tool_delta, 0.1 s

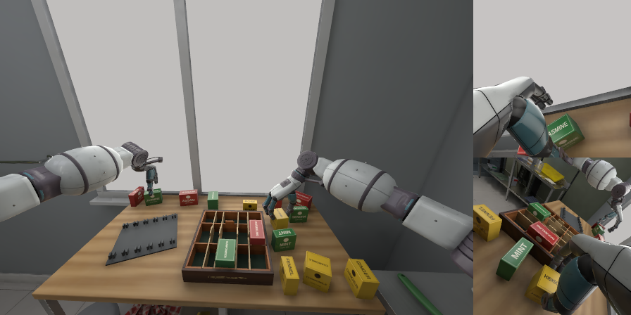R 186 458 557, -1 100 1, -99 -1 -16, 47, tips 21 24 153, 30 90 154, 6 91 154. L -454 434 749, -1 100 -1, 32 -1 -95, 104, tips 22 4 153, 30 -120 155, 6 -121 155. Base. Head 2 20. Camera 1444, 0 34 94, 100 0 0

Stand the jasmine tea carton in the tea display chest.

R499508470500500501485t501516498i500490498m500494498 L500500500500500500501t500501500m500500500 B500500500
